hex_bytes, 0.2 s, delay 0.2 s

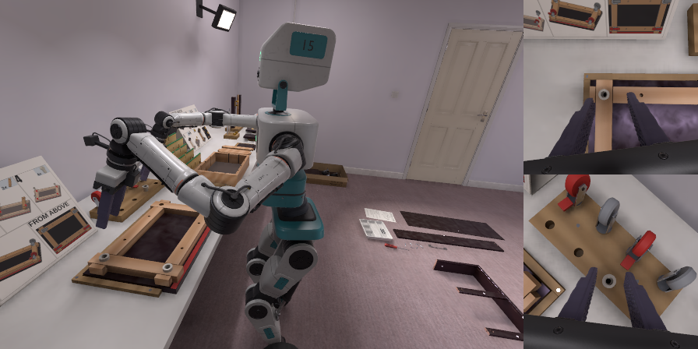R -486 463 1018, -36 91 -19, -46 0 89, 43. L -393 399 591, -34 94 0, -1 0 100, 51. Base. Camera 569, 2 39 92, 100 -6 0

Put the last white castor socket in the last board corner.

7CA7FE875800800800AAF8008008008008008009A0800800800
